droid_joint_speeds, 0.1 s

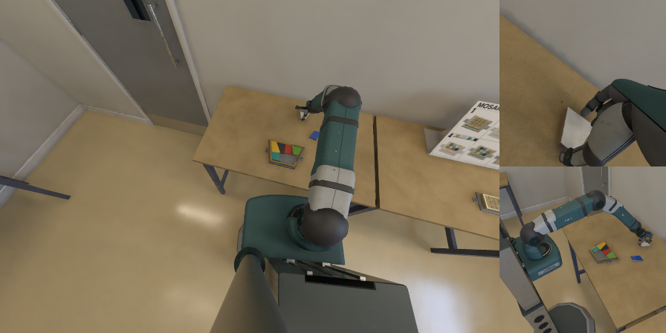R joints 10 71 70 1 7, 758 -100 21, 3 7 -100, 96 -27 1, 38, tips 15 10 124, 15 84 125, 6 44 74. Torso joints 771. Base. Head 5 66. Camera 0 178 849, 41 4 -91, 9 -100 0

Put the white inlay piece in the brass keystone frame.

[0.00, 0.00, -0.01, 0.00, 0.00, 0.66, 0.000, 0.000, 0.000, 0.000, -0.024, 0.002, 0.000, 0.000, 0.000, 0.000, 0.000, 0.000, 0.00, 0.00, 0.00]
